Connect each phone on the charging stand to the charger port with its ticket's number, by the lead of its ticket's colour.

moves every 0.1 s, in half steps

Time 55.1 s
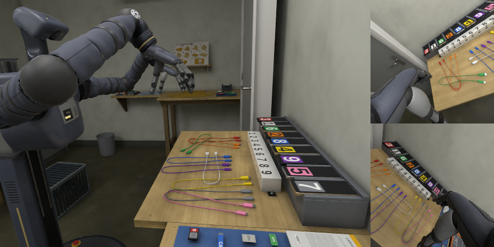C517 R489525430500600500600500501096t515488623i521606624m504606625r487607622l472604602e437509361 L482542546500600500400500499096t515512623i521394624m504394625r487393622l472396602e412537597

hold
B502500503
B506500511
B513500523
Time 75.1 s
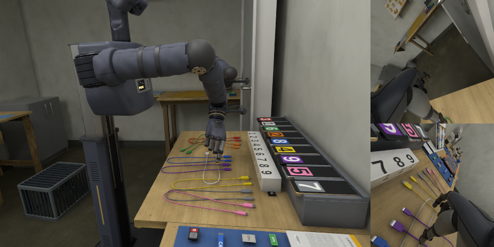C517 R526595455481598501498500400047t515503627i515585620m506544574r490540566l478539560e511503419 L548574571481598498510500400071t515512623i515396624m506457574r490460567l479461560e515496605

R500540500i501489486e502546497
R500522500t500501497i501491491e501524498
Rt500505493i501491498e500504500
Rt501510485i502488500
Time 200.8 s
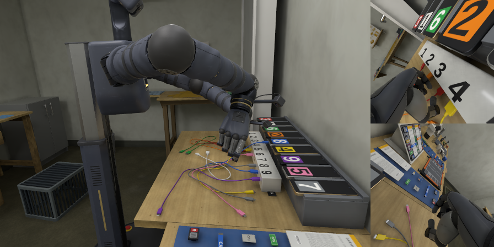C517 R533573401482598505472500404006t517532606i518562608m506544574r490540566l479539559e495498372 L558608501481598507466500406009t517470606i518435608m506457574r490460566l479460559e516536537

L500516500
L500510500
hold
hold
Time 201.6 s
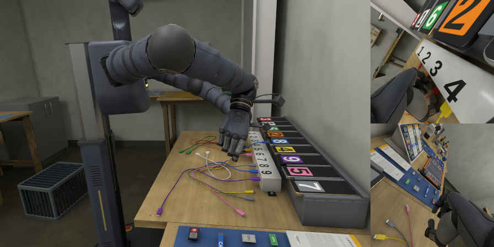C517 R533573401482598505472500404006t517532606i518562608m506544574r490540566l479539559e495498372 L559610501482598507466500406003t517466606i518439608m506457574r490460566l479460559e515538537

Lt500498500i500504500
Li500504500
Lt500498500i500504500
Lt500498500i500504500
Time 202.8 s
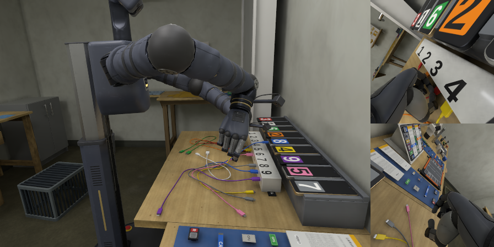C517 R533573401482598505472500404006t517532606i518562608m506544574r490540566l479539559e495498372 L558610501482598507466500406000t518462606i519448608m506457572r490460564l479460558e515538537

Lt501494497i501507496m500500497r500499498l500500498
Lt501493497m500500497r500500497l500500498
Lt501493496i501508495m500500497r500500497l500499498
Lt501492496r500499498l500499498
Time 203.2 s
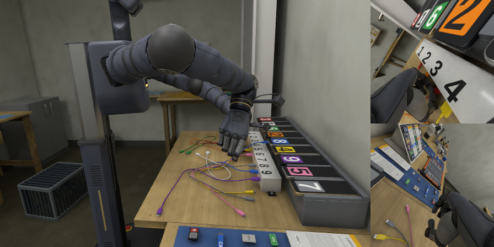C517 R533573401482598505472500404006t517532606i518562608m506544574r490540566l479539559e495498372 L558610501482598507466500406000t517462606i519448608m507456569r490459561l478460556e515538537

hold
Lt501491495i502509494m500499498r500499498l501500499
hold
Lt501489494i502510493m500500498l500500498
hold
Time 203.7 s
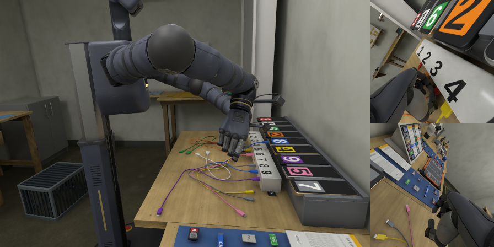C517 R533573401482598505472500404006t517532606i518562608m506544574r490540566l479539559e495498372 L559610501482598507466500406000t517462606i520448608m507456566r490458559l479459553e515538537

L497498501i502511492m500500498r500499498
L485492505t502488493i502512492l500499499
L473486510500498500500
L475482506498488499500t502487492i502513491m500499499r499500499
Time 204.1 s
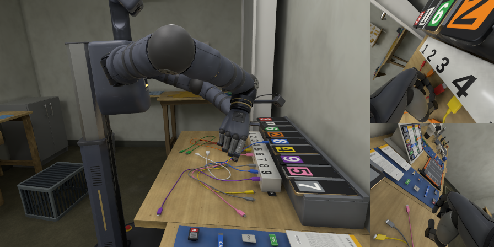C517 R533573401482598505472500404006t517532606i518562608m506544574r490540566l479539559e495498372 L556609502482598507466500406000t517461606i519448608m507456564r490457557l478459552e516537540

L485478498498478499500
L491480495500474500500
L492486493502476501500
L493494496502486501500
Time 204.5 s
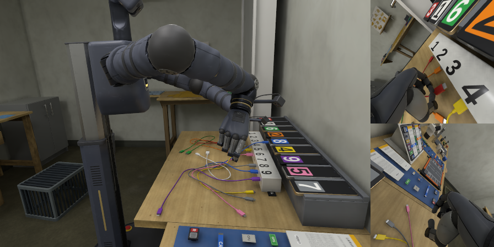C517 R533573401482598505472500404006t517532606i518562608m506544574r490540566l479539559e495498372 L553604501481598503484500401000t517461606i520448608m507455564r489458557l478458552e516537540

hold
hold
hold
hold
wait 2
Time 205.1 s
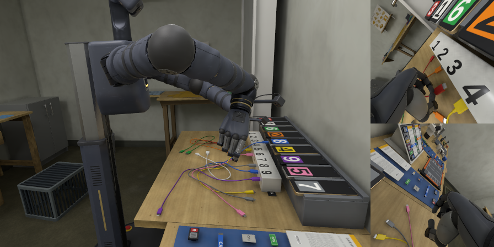C517 R533573401482598505472500404006t517532606i518562608m506544574r490540566l479539559e495498372 L553604501481598503485500401000t517461606i520448608m507455564r489458557l478458552e516537539

hold
hold
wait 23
R498500499 L500500504 B500500498
R496500495 L499500506498498499500 B500500494
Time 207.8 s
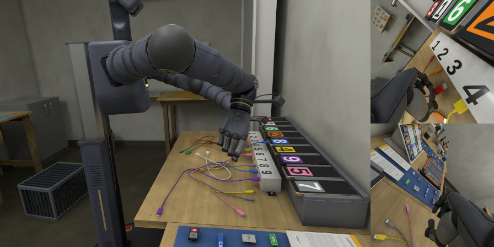C517 R532573401482598505472500404006t517532606i518562608m506544574r490540566l479539559e494498372 L553604501481598503485500401000t517461606i520448608m507455564r489458557l478458552e516537539

R493500491500502500500 L500500507 B500500490
R490498489500504500500 L499500509500498500500 B500500487
R490500489 L499498513502496501500 B500500485
R491500492500502500500 L498498520500494500500 B500500483
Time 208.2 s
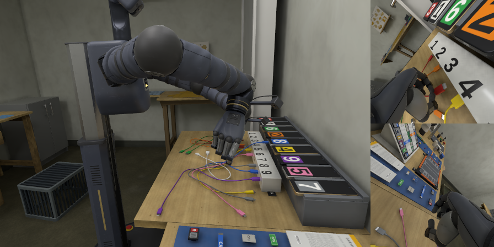C517 R527573395482598506467500406006t517532606i518562608m506544574r490540566l479539559e487499368 L553604499481598503483500401000t517461606i520448608m507455564r489458557l478458552e518537538

R492500493500502500500 L499500525500494500500 B500500481
R492500493 L499500529500494500500 B500500479
R492500493500502500500 L498500531500494500500 B500500478
L499500532500492500500 B500500478
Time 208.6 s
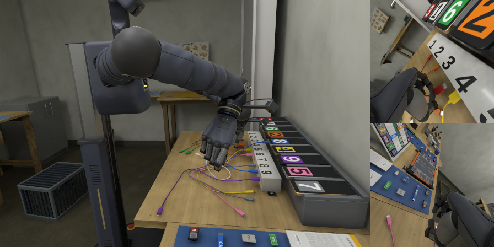C517 R520573389482598507461500408006t517532606i518562608m506544574r490540566l479539559e477499364 L553604497482598503482500402000t517461606i520448608m507455564r489458557l478458552e522537539

R497498498 L498500534500492500500 B500500478
R499498502 L499500537499492502500 B500500479
R501500503 L499500537499492502500 B500500481
R504500505 L498500534500492500500 B500500483
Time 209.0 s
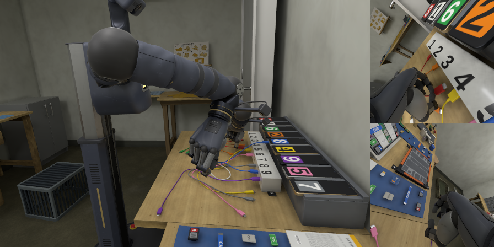C517 R512573383483598509454500411006t517532606i518562608m506544574r490540566l479539559e468499361 L553604496481598503481499402000t517461606i520448608m507455564r489458557l478458552e525538540

R506500506 L498500534500492500500 B500500484
R507500504500498500500 L499500529502494501500 B500500487
R507500504 L499500525502494501500 B500500490
R509500508500498500500 L498500522500494500500 B500500493
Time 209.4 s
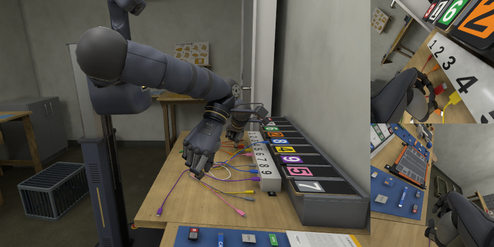C517 R508573380483598509451500413006t517532606i518562608m506544574r490540566l479539559e465499360 L553605498481598503482500402000t517461606i520448608m507455564r489458557l478458552e528538542

R511500509500496500500 L500500519
R513498510 L500500516500498500500
R511498509498498499500 L500498512500498500500
R508500507 L499498509500498500500
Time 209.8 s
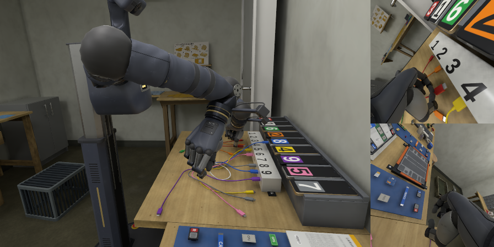C517 R510573381483598509452500412006t517532606i518562608m506544574r490540566l479539559e467499360 L553605500481598503484500401000t517461606i520448608m507455564r489458557l478458552e528538545

R503500502500498500500
L500500500
hold
hold
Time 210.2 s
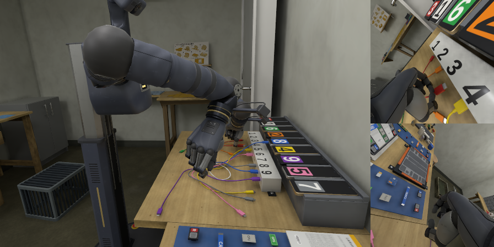C517 R511573381483598509453500412006t517532606i518562608m506544574r490540566l479539559e467499361 L553604501481598503485500401000t517461606i520448608m507455564r489458557l478458552e528538545

hold
L506500501501492503500e503492490
L513500501500486507500e507482481
L522500499502486508500e505476475
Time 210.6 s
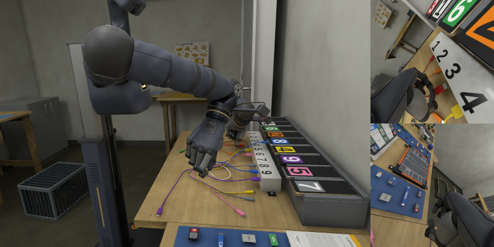C517 R511573381483598509453500412006t517532606i518562608m506544574r490540566l479539559e467499361 L554605501478597502491500400000t517461606i520448608m507455564r489458557l478458552e529536544

L525500497501488505500e504478470
L521498496e504480477
L515498498e504484486
L512500500e503492488
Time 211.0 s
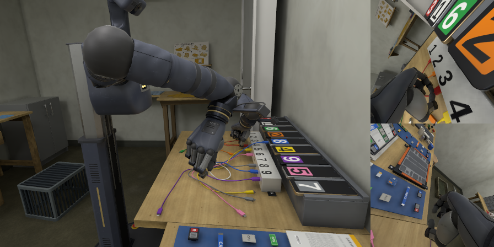C517 R511573381483598509453500412006t517532606i518562608m506544574r490540566l479539559e467499361 L558605500476597502495500400000t517461606i520448608m507455564r489458557l478458552e530532538

L512498500e503492488
L510498499t503484490i503515489m500500499r500499499l500500499e502492492
L508500498t504481488i504518486
Lt505479486i505520484
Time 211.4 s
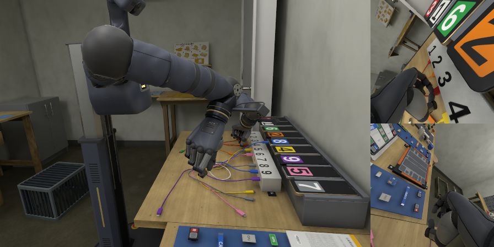C517 R510573381483598509453500412006t517532606i518562608m506544574r490540566l479539559e467499361 L559604500476597502495500400000t516461607i519448609m507455563r490457556l478458551e530531537

Lt506477483i506522481
Lt507474479i507525477
L512500500
L515500498t506474479
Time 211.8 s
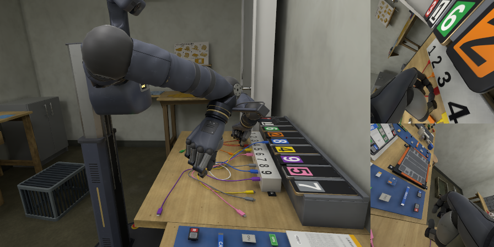C517 R510573381483598508453500412006t517532606i518562608m506544574r490540566l479539559e467499361 L559605500476597502495500400000t516460607i519448609m507455563r490457556l478458551e530531537

L518498497i507526476
L520498498
Lt507474478
L519498500
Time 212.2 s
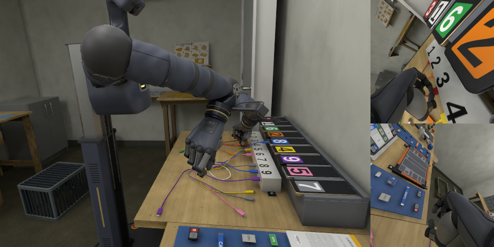C517 R510572381483598508453500412006t517532606i518562608m506544574r490540566l479539559e467499361 L560605500475597502495500400000t515459607i519447610m507455563r490457556l478458551e530531536

hold
hold
L520498498
L523498497
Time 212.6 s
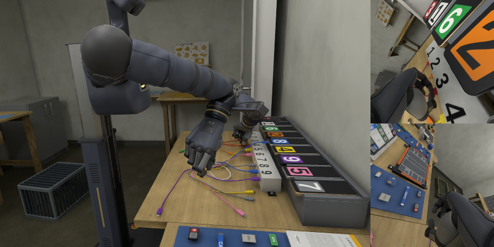C517 R510572381483598508453500412006t517532606i518562608m506544574r490540566l479539559e467499361 L561605500475597501495500400000t515459607i519447610m507455563r490457556l478458551e530531536

hold
hold
hold
hold
L503498502t506476480i506525477m500500501l501500501e504490505
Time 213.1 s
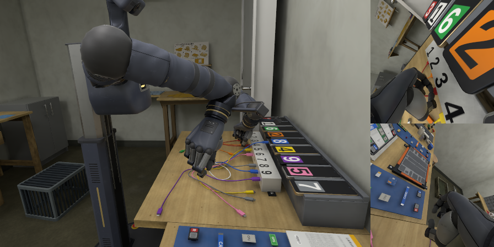C517 R510572381483598509453500412006t517532606i518562608m506544574r490540566l479539559e467499361 L561604499475597502495500400000t515459607i519447610m507455563r490457556l478458551e530531535

L491498504500500500500t504488491i503513488m500500503r500500503e507484511
L487500502t502503498i500497496m500503507r501504506l501501504e505490508
L487502502t502509501i499490499m500503509r500503508l501502505
Lt502511502i498490500m500501508
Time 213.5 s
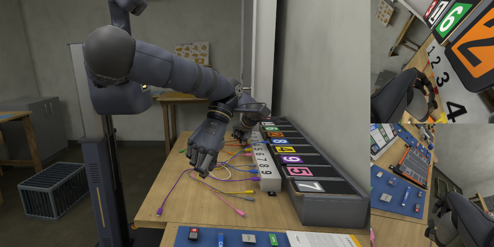C517 R511573381483598509453500412006t517532606i518562608m506544574r490540566l479539559e467499361 L559605500475597501495500400000t517462606i519444606m507458570r490460562l479460555e531529537

L495494501t501506500i499495501m500500502r500499503l500500502
L495480501499506497500t500504499i500497500m500499501r500500502l500500502e508476510
L492462505500512496500t500501499i500498500m500499501e512454523
L480448518499520495500l500500502e516442540
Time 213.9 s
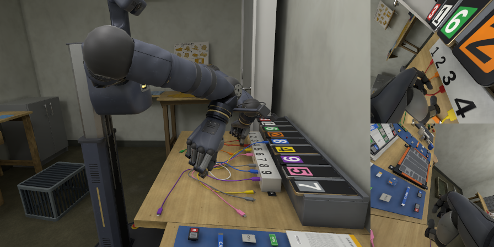C517 R511573381483598509453500412006t517532606i518562608m506544574r490540566l479539559e467499361 L558600500477597502491500400008t518470606i518437608m507457574r490460566l479460558e532524539

L462448536500524493500l500500501e514432558
L443466557499522495500e509442575
L433488574498520499500e503446574
L436502576499518502500l501501501e497460568
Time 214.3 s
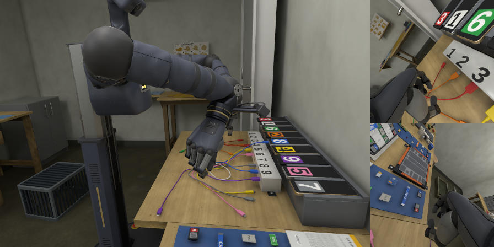C517 R511573381483598509453500412006t517532606i518562608m506544574r490540566l479539559e467499361 L547593512482598505474500403008t518469606i518436608m507456574r490460566l478460559e534510554

L445508565501516503500
L464522541501512503500
L482534519502506501500
L494526506
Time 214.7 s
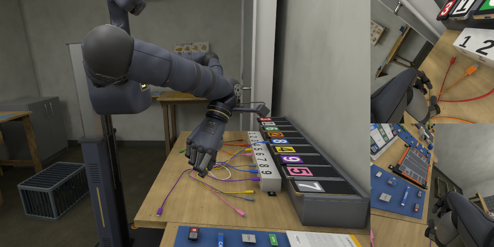C517 R511573381483598509453500412006t517532606i518562608m506544574r490540566l479539559e467498361 L538597522482598506465500406008t518469606i518436608m507456574r490460566l479461560e533510563

L500508500500502500500
hold
hold
L518504497
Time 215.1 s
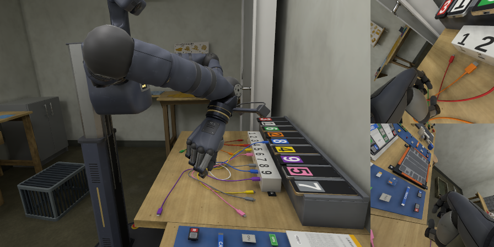C517 R511573381483598509453500412006t517532606i518562608m506544574r490540566l479539559e467498361 L538598522482598507464500407008t518469606i518436608m507456574r490460566l479461560e533510563

L539510493502498501500
L561518488502496501500
L577522483500496500500
L576526485
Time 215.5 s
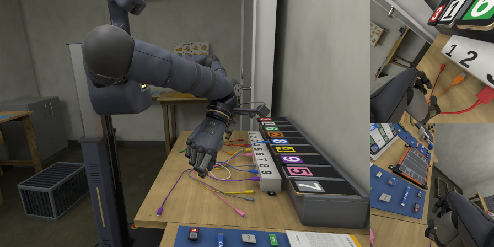C517 R511573381483598509453500412006t517532606i518562608m506544574r490540566l479539559e467498361 L551602519481598507467500406008t518469606i518436608m507456574r490460566l479461560e534513558

L561530488
L535530493
L513526498
L503520499
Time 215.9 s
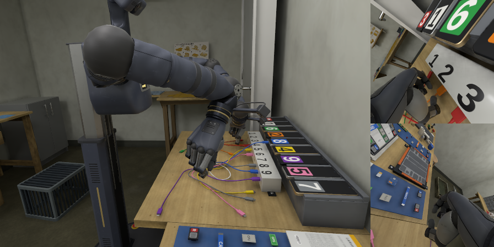C517 R511573381483598509453500412006t517532606i518562608m506544574r490540566l479539559e467498361 L560608517481598507467500406008t518469606i518436608m507456574r490460566l479461560e533518552

L500516500
L499508502500498500500
L499502502
hold
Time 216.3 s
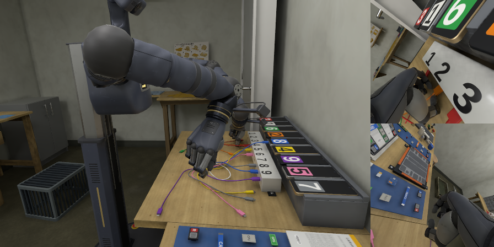C517 R511573381483598509453500412006t517532606i518562608m506544574r490540566l479539559e467498361 L560610517481598507467500405008t518469606i518436608m507456574r490460566l479461560e533519552

Lt499496500i500504500
L500500500t499495500i500505500
Lt500496500i501505500
Li500505500
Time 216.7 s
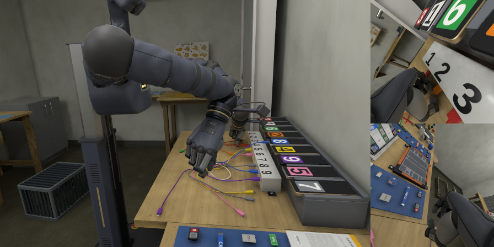C517 R511573381483598509453500412006t517532606i518562608m506544574r490540566l479539559e467498361 L560610517481598507468500405002t517465606i518440608m507456574r490460566l479461560e533519552

Li500505500
Lt500499500i501505500
Lt500498500i501505500
Lt500497500i501504500
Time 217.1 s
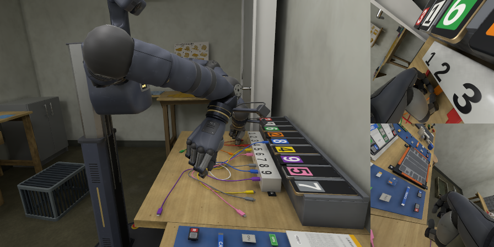C517 R511573381483598509453500412006t517532606i518562608m506544574r490540566l479539559e467498361 L560610517481598507467500405000t518464606i519446608m507456574r490460566l479461560e533519552

Lt500497500
Lt500501500
Lt500497498i500504497m500500499r500500499l500500499
Lt500496498i500505497m500500498r500499498l500500498
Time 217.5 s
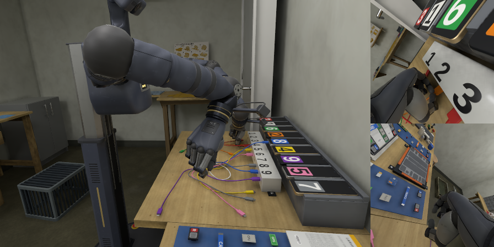C517 R511573381483598509453500412006t517532606i518562608m506544574r490540566l479539559e467498361 L560610517481598507467500405000t517463606i519449608m507456574r490460566l479461559e533519552

hold
Lt501495497i501505497m500500498r500499498l500499498
Lt501494497i501506497m500500497r500500498
Li501506496r500500497l500499498
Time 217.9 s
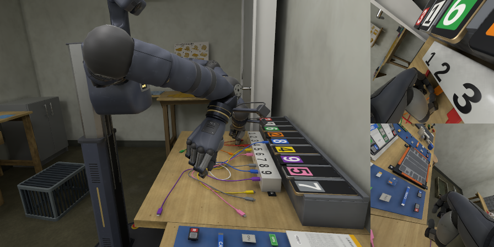C517 R511573381483598509453500412006t517532606i518562608m506544574r490540566l479539559e467498361 L560610517481598507467500405000t518463606i519449608m507456571r490459563l479460557e533519552

Lt501493496i502507496m500500497l500500498
Lt501492496r500499498l500500498
Li501508495m500500498r500499498
Lt501490495m500500498r500499498l500499499
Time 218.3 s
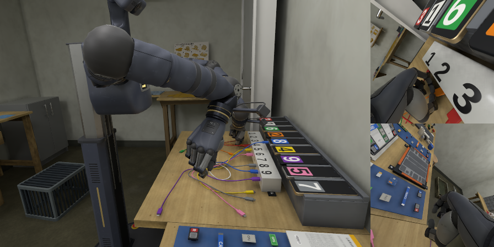C517 R511573381483598509453500412006t517532606i518562608m506544574r490540566l479539559e467498361 L560610517481598507467500405000t516462606i520450608m507456568r490458560l478460555e533519552

Li499509494l500499499
Lt503489494m500500498r500500498l501499499
Li502510493l501500499
Lt503488493r500499499l500500499
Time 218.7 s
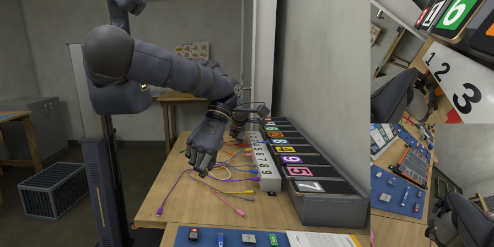C517 R511573381483598509453500412006t517532606i518562608m506544574r490540566l479539559e467498361 L560610517481598507467500405000t516462607i520450608m507456566r490458558l479459553e533519552

L497496501t503487493i502511492m500499499r500499499l500500499
L488488504499500497500
L482480503499496497500t503486492i502512491m500499498r500500499l500499499
L482478494500486500500
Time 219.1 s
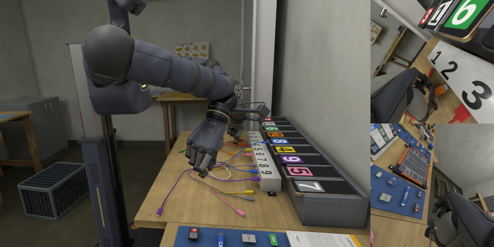C517 R511573381483598509453500412006t517532606i518562608m506544574r490540566l479539559e467498361 L557607518482598506470500405000t516462607i520450608m507455564r490458557l478458552e533518554

L485480482500478500500
L488486477500478500500r499499499l500500499
L490492478500482500500
L494496490
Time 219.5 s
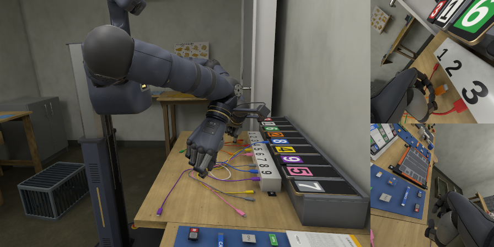C517 R511573381483598509453500412006t517532606i518562608m506544574r490540566l479539559e467498361 L555605513482598503484500401000t516462607i520450608m507455563r490457556l478458551e534518551

hold
L500498500499500502500
hold
L500500500
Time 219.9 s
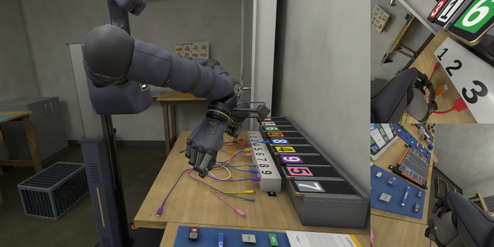C517 R511573381483598509453500412006t517532606i518562608m506544574r490540566l479539559e467498361 L555604513481598503485500401000t516462607i520450608m507455563r489457556l478458551e533518551

hold
L500500500500498500500
L506500501501488503500
L513500501501480505500
L521500501501480505500
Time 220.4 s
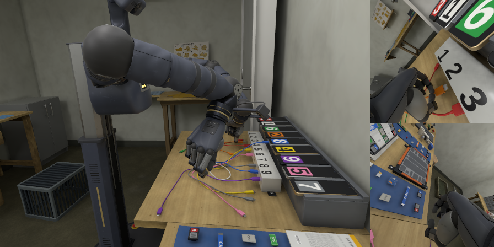C517 R511573381483598509453500412006t517532606i518562608m506544574r490540566l479539559e467498361 L555604513479598502491500400000t516462607i520450608m507455563r489457556l478458551e533519549

L524500498501484503500
L521498496501490503500
L515498498
L512500500
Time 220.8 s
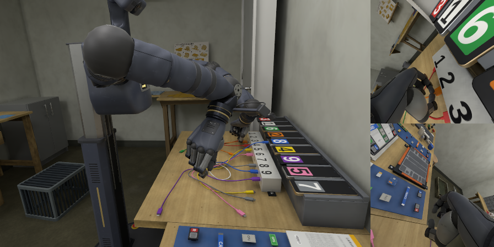C517 R511573381483598509453500412006t517532606i518562608m506544574r490540566l479539559e467498361 L560604513476597501501501400000t516462607i520450608m507455563r489457556l478458551e533521546

L512500500
Lt504483490i503515489
Lt504481487i504517486
Lt505478485i505520484
Lt505476482i505522481
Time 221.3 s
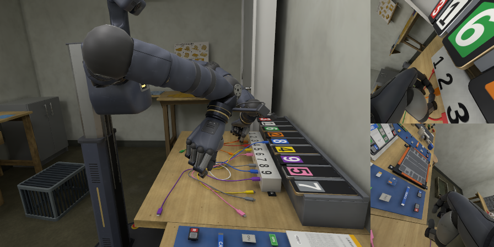C517 R511573381483598509453500412006t517532606i518562608m506544574r490540566l479539559e467498361 L561604513476597501501501400000t516462607i519449608m507455563r489457556l478458551e533521545

L507500500t506474479i506524478
L510500499t506473478i506524477
L515498498
L521498496
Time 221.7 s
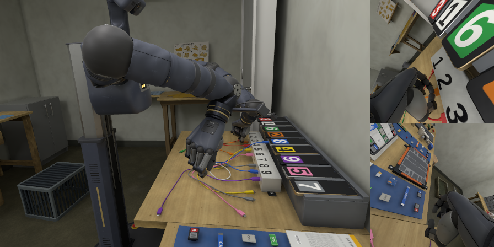C517 R510573381483598509453500412006t517532606i518562608m506544574r490540566l479539559e467498361 L562604513476597501501501400000t516461607i519449609m507455563r489457556l478458551e533521545

L521500496
L519500500t507473477i507525475
hold
hold
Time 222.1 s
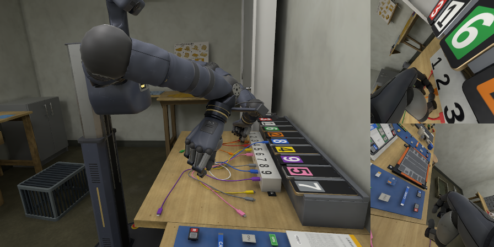C517 R510572381483598509453500412006t517532606i518562608m506544574r490540566l479539559e467498361 L562604512476597501500501400000t515460607i519449609m507455563r489457556l478458551e533522543

L503500502t507473478i507525476
L491500504t506480485i505519483m500500502r500501501l501500501
L486500503t503494494i501503494m499502506r500501504l501501503
L487500502501500503500t502506500i499490499m499501507r500502505l501502507
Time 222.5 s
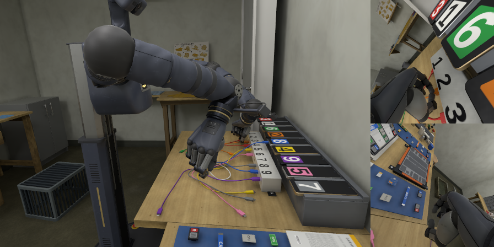C517 R511573381483598509453500412006t517532606i518562608m506544574r490540566l479539559e467498361 L562604512477597501500501400000t516461607i519449608m507455564r490457557l478458552e533521545

Lt502509501i499488500m500500504l500502504
L490496501500502500500t501505501i499493502m500500502r501502504
L492484502499506497500t500504500i499496501m500500502r501502504l500500502
L492472505499510495500m500500502r500501503
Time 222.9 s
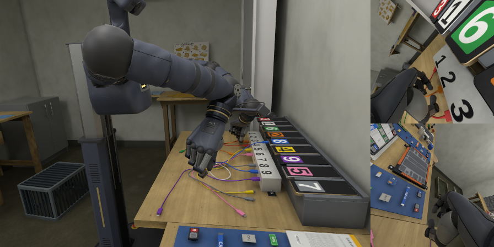C517 R511573381483598509453500412006t517532606i518562608m506544574r490540566l479539559e467498361 L559603513477597501498501400004t518467607i518439608m506456571r490460564l478461557e533520547

L479462520500504493500m500500502
L460460536499494495500m500500502r500499501l501501502
L447474554499478497500m500500502r500499501l501500501
L442490566500464500500l501500501
